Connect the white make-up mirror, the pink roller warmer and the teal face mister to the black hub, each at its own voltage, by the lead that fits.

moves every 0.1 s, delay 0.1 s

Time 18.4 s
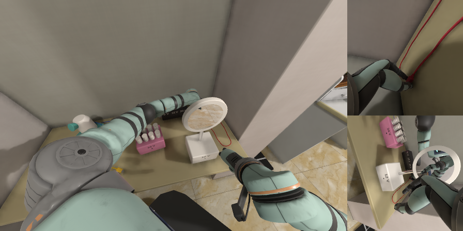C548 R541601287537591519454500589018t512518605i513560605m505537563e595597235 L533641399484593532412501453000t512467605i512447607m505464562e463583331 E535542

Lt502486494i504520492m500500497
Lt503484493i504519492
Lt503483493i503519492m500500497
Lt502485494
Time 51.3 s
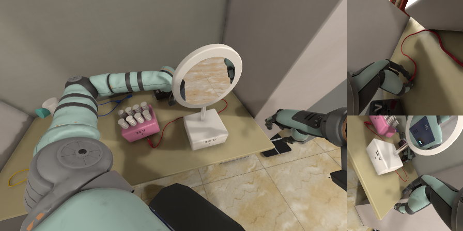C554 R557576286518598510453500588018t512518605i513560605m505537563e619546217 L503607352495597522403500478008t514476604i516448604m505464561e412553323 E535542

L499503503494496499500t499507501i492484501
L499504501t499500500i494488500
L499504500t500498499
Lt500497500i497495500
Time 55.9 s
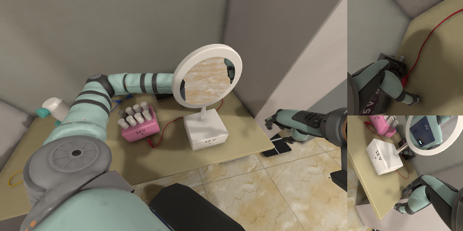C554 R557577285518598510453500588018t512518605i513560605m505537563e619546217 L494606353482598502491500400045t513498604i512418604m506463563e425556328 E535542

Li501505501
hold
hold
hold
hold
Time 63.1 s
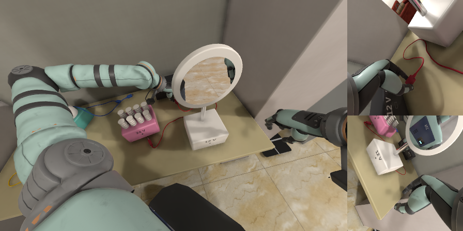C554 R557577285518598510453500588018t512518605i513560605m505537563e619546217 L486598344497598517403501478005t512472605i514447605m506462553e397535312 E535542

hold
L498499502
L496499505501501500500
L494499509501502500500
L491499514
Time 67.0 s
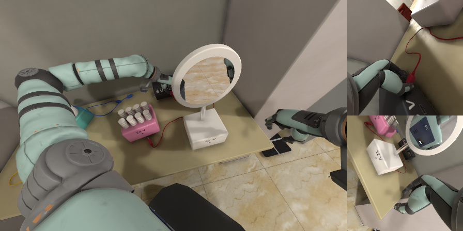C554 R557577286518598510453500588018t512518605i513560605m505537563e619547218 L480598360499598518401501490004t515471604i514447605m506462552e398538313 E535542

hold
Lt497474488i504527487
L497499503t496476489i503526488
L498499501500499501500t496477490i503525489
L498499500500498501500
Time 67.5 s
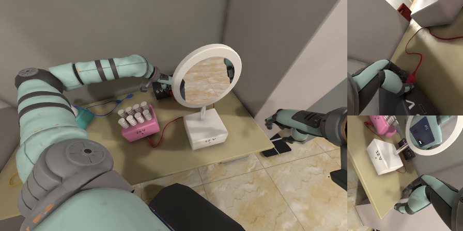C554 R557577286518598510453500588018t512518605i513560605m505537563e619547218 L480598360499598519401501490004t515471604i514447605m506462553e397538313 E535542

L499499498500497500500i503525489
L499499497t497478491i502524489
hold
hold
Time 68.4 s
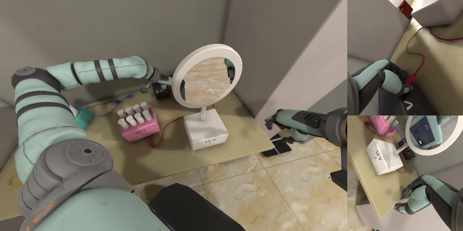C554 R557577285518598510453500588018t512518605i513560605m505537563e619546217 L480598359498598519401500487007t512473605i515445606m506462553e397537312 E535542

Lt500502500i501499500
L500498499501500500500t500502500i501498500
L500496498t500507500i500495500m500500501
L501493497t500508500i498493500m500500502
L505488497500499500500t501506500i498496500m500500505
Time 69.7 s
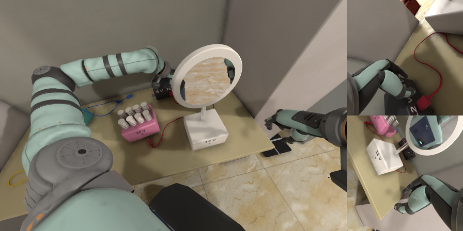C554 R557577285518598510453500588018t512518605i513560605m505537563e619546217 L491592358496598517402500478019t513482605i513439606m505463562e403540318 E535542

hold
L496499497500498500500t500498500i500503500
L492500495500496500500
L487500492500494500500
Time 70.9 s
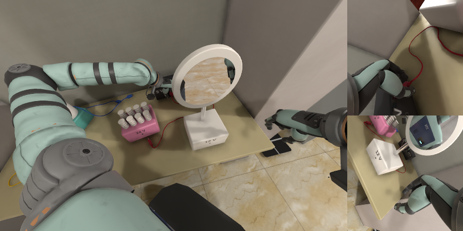C554 R557577286518598510453500588018t512518605i513560605m505537563e619546217 L482599353494598516407500463015t513480605i513441606m505463562e397534311 E535542

hold
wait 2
Lt500495500i500507500
hold
Lt500495500i500507500
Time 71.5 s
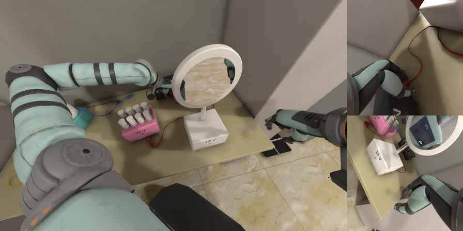C554 R557577286518598510453500588018t512518605i513560605m505537563e619546217 L482599353494598516407500463011t513478605i513445606m505463562e397534312 E535542

Lt500495500i501508500
Lt500495500i500505500
Lt500495500i500502499
Lt500495500
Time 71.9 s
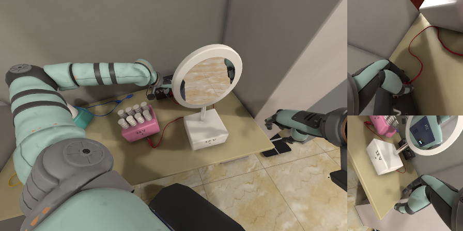C554 R557577286518598510453500588018t512518605i513560605m505537563e619546217 L482599353494598516407500463003t513472605i513450607m505463562e397534312 E535542

Lt500495498i501511497
Lt501488495i503519494m500500497
Lt502482492i505524490
Lt502480492i504524489
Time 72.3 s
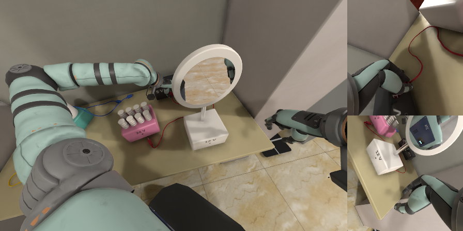C554 R557577286518598510453500588018t512518605i513560605m505537563e619546217 L482599353494598516407500463000t512471604i513452606m505463562e397534312 E535542

Lt503481492i504522489m500500497
hold
Lm500500497
Lm500500497
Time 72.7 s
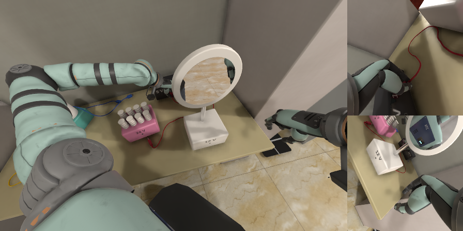C554 R557577286518598510453500588018t512518605i513560605m505537563e619546217 L482599353494598516407500463000t512468603i515456605m505463558e397534312 E535542

hold
L500498500
L500498502m500500498
L500498503
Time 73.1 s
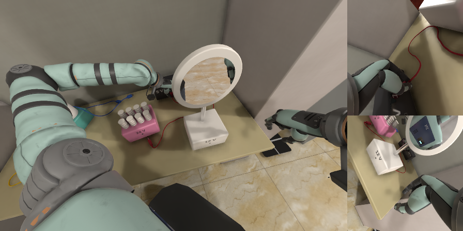C554 R557577286518598510453500588018t512518605i513560605m505537563e619546217 L482599353494598516407500463000t513468603i515456605m505463555e397534312 E535542

L499498505
L499499507
L498499508
L497498510
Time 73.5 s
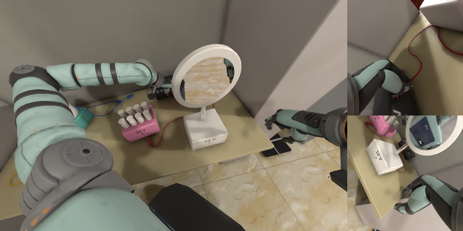C554 R557577286518598510453500588018t512518605i513560605m505537563e619547218 L482599355494599516407500464000t514469604i515458604m505463554e397535313 E535542

L496499512
L496499512
hold
L495498511
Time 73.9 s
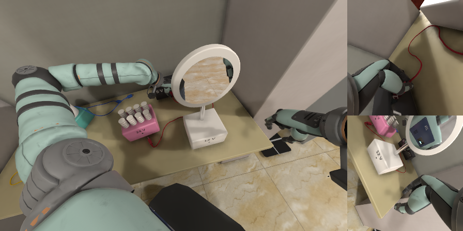C554 R557577286518598510453500588018t512518605i513560605m505537563e618547219 L482600356494599515407500464000t515470604i516459604m505463554e398536314 E535542

hold
L496498509
L496497506
L497497503
L497497501
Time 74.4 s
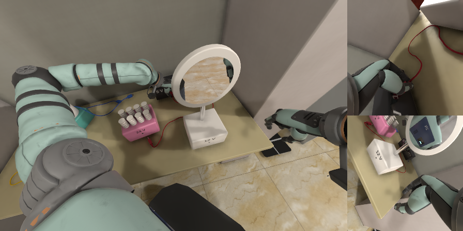C554 R557577286518598510453500588018t512518605i513560605m505537563e618547218 L482599355494599516407500464000t515470604i516459604m505463554e397536314 E535542

L498497500
L498497500
hold
hold
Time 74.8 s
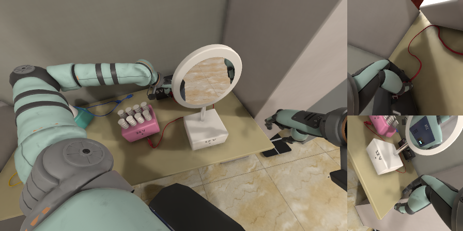C554 R557577286518598510453500588018t512518605i513560605m505537563e619546217 L482599354494599516407500463000t514469604i515458605m505463554e397535312 E535542

L499498500m500499499
L500498499t500488496i501510495m500500501
Lt499502500i499494500m500500505
Lt499512501i498483501m500501509
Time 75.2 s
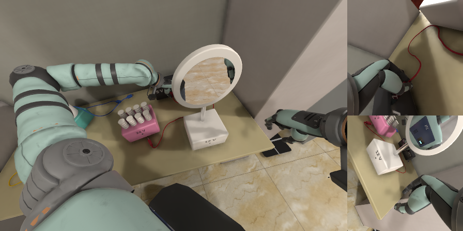C554 R557577286518598510453500588018t512518605i513560605m505537563e619546217 L482599354494598516407500463000t513469604i515456604m505463555e398535312 E535542

Lt499514501i498482501
Li498481501
L501496499t500505500i498486500
L501493498i499498500
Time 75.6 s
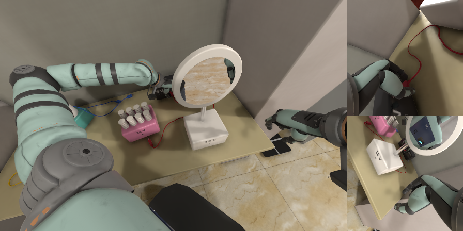C554 R557577286518598510453500588018t512518605i513560605m505537563e619546217 L482599354494598516407500463019t512482605i513438605m505464562e398535312 E535542

L503488498500501500500i500503500
L507484500500504500500
L514486505500507500500
L520490509500509500500
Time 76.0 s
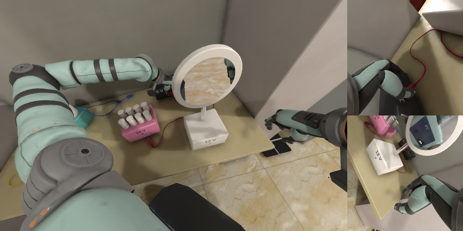C554 R557577286518598510453500588018t512518605i513560605m505537563e619546217 L486594355494598516405500469019t512482604i512438605m505464562e399536314 E535542

L517494508500508500500i500501500
L511495505500506500500
L505496501
hold
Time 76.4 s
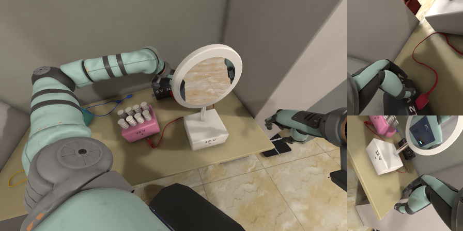C554 R557577285518598510453500588018t512518605i513560605m505537563e619546217 L491592358496599516403499477019t512482604i513439605m505464562e403540317 E535542

hold
hold
R500498499 L501498499
R500493498501500499500e499492498 L500493499501500499500e501498500
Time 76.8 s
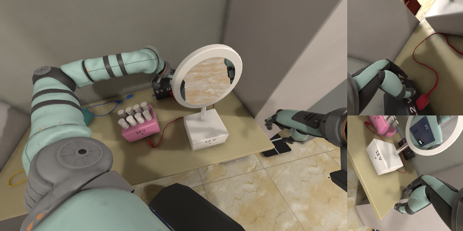C554 R557577286518598510453500588018t512518605i513560605m505537563e619546217 L491592358496599517403500477019t512482604i513439605m505464562e403540318 E535542

R500485498e497479495 L499484498e500493498
R499477497e495471492 L499476497e501489498
R499473497e494468492 L499473498e503487498
R499472498e494467492 L499471499e503485498
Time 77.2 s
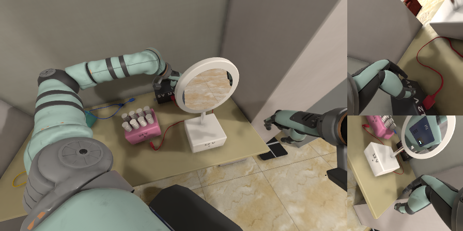C552 R560577289519598511453500588018t512518605i513560605m505537563e620543218 L495592362497598518402501478019t512482604i513439605m505464562e406544321 E535542

R500474499e494470493 L500474499e503485498
R501477500e495474493 L501478499e503486498
R501479500e495476494 L501479499e504486498
R500479499e495476495 L500479499e503485498
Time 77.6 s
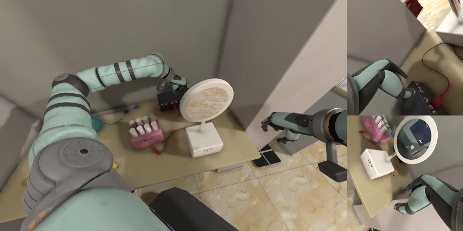C550 R564579294519598510454500589018t512518605i513560605m505537563e621543219 L499594368497598517402501479019t512482604i513439605m505464562e411549326 E535542

R500480499e495478495 L500480499e504486498
R500482499e495479496 L500481499e504487498
R501486499e495481496 L500485500e504488498
R500493499500500501500e497488497 L501493499500500501500e505495499
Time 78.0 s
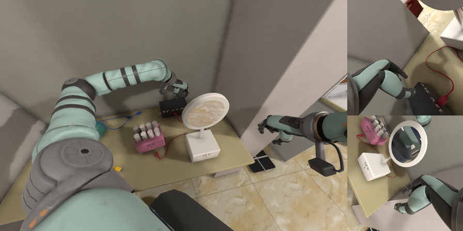C548 R568582299519598510454500589018t512518605i513560605m505537563e622544221 L503598373497598517402501479019t512482604i513439605m505464562e415553330 E535542

L501499499
L500500500500500500500
hold
R501497499
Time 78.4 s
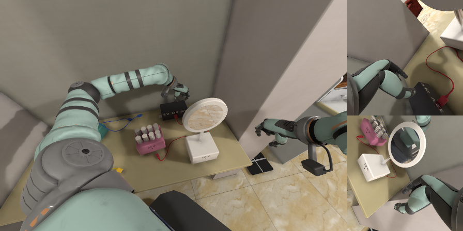C548 R568584300518598510454500589018t512518605i513560605m505537563e622544221 L503600374496599517402500479019t512482604i513439605m505464562e416555330 E535542

hold
R499498498 L499497498500499500500t500498500i500502500
R497499498500498499500 L499497499499496500500t501491498i501509498m500500499
R494500498500496498500 L497498500497492499500t500498500i500502500m500500501
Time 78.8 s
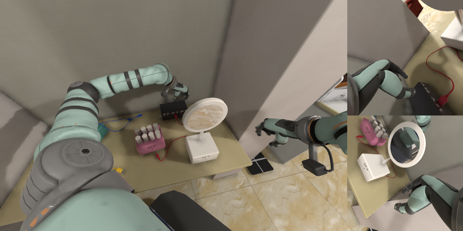C548 R568584300519598510453500588018t512518605i513560605m505537563e622544222 L503600374496599516403500476015t513480604i513442605m505464562e416555330 E535542

R490501497501494498500 L495499501496488498500t501491498i501509498m500500499
R485503496502491498500 L494500502495485498500t500503501i500497501m500500501
R481504495502489497500 L493500502494484498500
R478505495502488497500 L492499503494483498500i499495501
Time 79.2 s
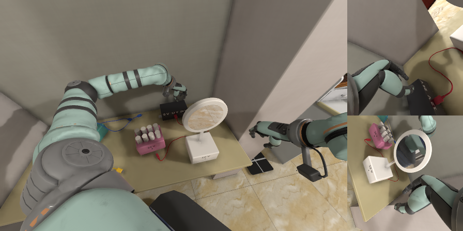C548 R562586299521597515442500582018t512518605i513560605m505537563e621546224 L500601374497600507410500456012t513478604i513443605m505464562e415554329 E535542

R477506495503487497500 L492500503495483497500
R476507495503487497500 L492500503495483496500
R476507494503487497500 L491500503495483496500
R476507494503486497500 L491500503496483496500
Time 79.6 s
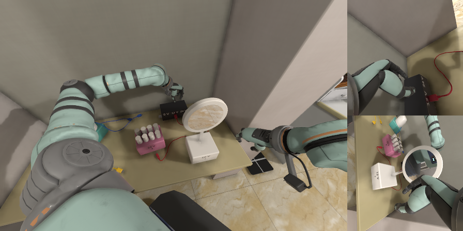C548 R551590297522595523427500568018t512518605i513560605m505537563e619550229 L497602376501600498425500434015t513480605i513441605m505464563e413552328 E535542

R476506494503487498500 L492500502496483496500
R476506494504487498500 L492500502496483495500
R476507494504486498500 L491500502496483495500
R476507494504487498500 L491500502497483495500
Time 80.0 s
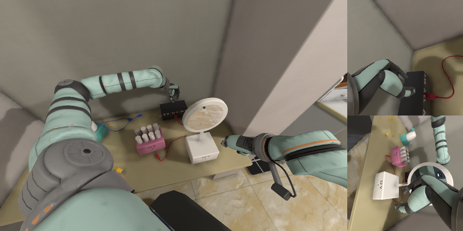C548 R542593296520593531416500554018t512518605i513560605m505537563e617554233 L494602377509599494442500418015t513480605i513441605m505464563e411552327 E535542

R476507494504487498500 L492500502497483495500
R476507495504487498500 L492500502497484494500
R476507495504487498500 L491500502498484494500
R477507494504487499500 L491500502499483494500
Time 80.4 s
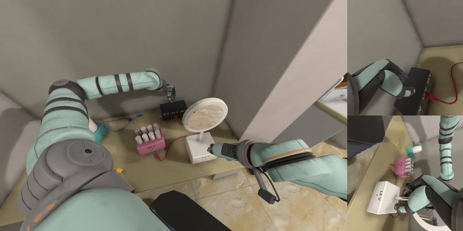C548 R531597294516590540407500536018t512518605i513560605m505537563e613559239 L490603379519598493465500406015t513480605i513441605m505464563e408551325 E535542

R478506494504487499500 L492500501499483494500
R480505495503489499500 L492500501499483494500
R483505496503491500500 L492500501499484494500
R488503496502493500500 L493500501499487495500
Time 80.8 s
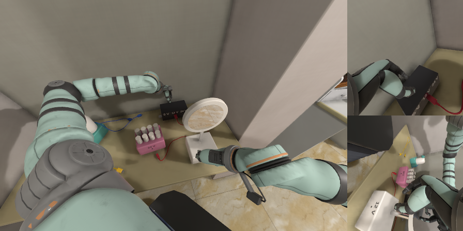C548 R520600292509587548401500517018t512518605i513560605m505537563e608564244 L486604380531595498493500400015t513480605i513441605m505464563e406550323 E535542

R492501497502495500500 L496499500500491497500
R495500498501497500500 L498499499501495499500
hold
R500499498
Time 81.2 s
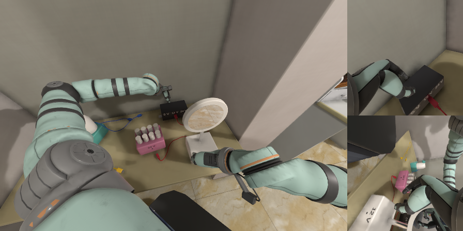C548 R518601292506587550401500512018t512518605i513560605m505537563e607565245 L485605381534594501502500400015t513480605i513441605m505464563e405550323 E535542

L500498499500500500500
hold
B499501505
B497503518
L499498498 B494505535
B491506549
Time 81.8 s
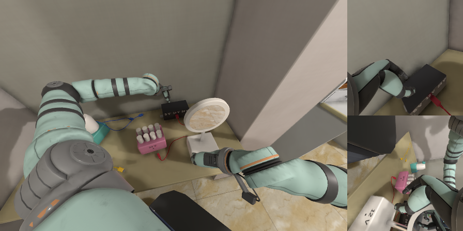C548 R517601292506587550401500512018t512518605i513560605m505537563e606565245 L485605381534594501502500400015t513480605i513441605m505464563e404550323 E535542

B489508557
B489508558
B491507553
B493506541
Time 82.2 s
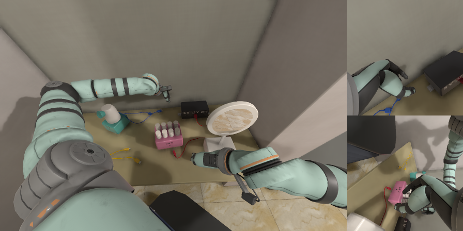C548 R518601292506587550401501512018t512518605i513560605m505537563e607565245 L485605381534594501502500400015t513480605i513441605m505464563e405550322 E535542

B496503523
hold
hold
hold
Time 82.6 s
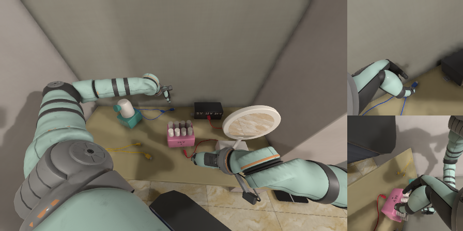C548 R518601292506587550401500512018t512518605i513560605m505537563e608565245 L486605381534594501502500400015t513480605i513441605m505464563e406551323 E535542

hold
hold
hold
hold
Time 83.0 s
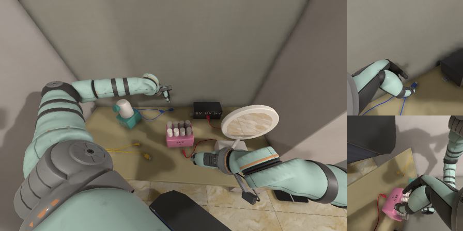C548 R518601292506587550401500512018t512518605i513560605m505537563e607565245 L485605381534594501502500400015t513480605i513441605m505464563e405550323 E535542

hold
L499505502500498500500
L496513507500496500500
L493524512500493500500
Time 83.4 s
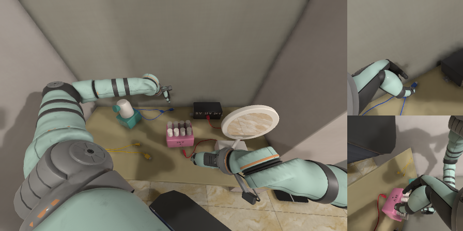C548 R518601292506587550401500512018t512518605i513560605m505537563e607565245 L484607382534594502504500400015t513480605i513441605m505464563e406552323 E535542

L491533517500491500500
L489538519501490500500
L490537518501489500500
L492530514501491500500
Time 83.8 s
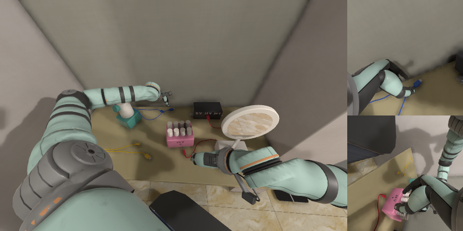C548 R518601292506587550401500512018t512518605i513560605m505537563e607565245 L480622390534594506518500402015t513480605i513441605m505464563e410564324 E535542

L494521510501493500500
L496513507500495500500
L497507504
L499502501
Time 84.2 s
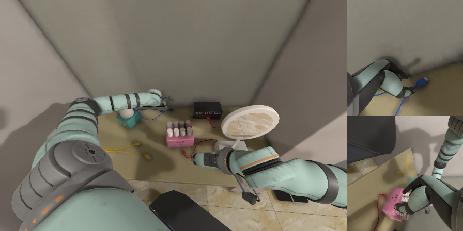C548 R518601292506587550401500512018t512518605i513560605m505537563e607565245 L478631395533594509527499404015t513480605i513441605m505464563e412569325 E535542

L500499499
hold
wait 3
L500497499
hold
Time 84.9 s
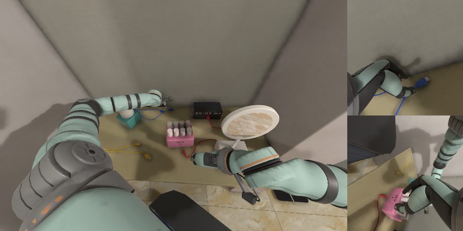C548 R518601292506587550401500512018t512518605i513560605m505537563e607565245 L478632395533594509527500404015t513480605i513441605m505464563e412569325 E535542

hold
hold
L505501500501499500500
L511506501
L516512502500499500500
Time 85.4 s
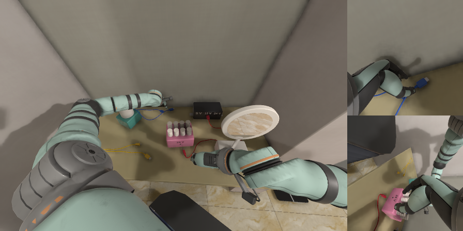C548 R518601292506587550401500512018t512518605i513560605m505537563e607565245 L479633396533594510528500404015t513480605i513441605m505464563e415572325 E535542

L517515502500499500500
L511514501
L503512499
L500508499
